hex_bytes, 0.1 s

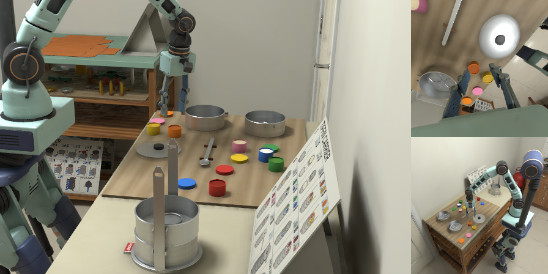R -91 583 1768, -10 99 9, -78 -2 -63, 57. Base. Camera 1552, 1 36 93, 100 -2 0

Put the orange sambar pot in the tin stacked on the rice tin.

7C27BA807800800800962800800800
